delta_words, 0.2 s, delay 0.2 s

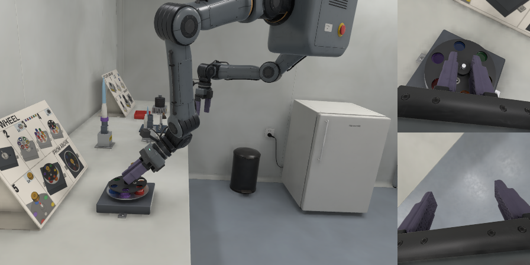R 40 349 1542, -3 100 -1, 50 2 87, 94. L -196 427 884, -73 63 -28, -35 0 94, 23. Base. Camera 513, 2 29 96, 100 -7 0

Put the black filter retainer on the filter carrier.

R right 0 L down 4 tipaway 0 open 15 B500500500
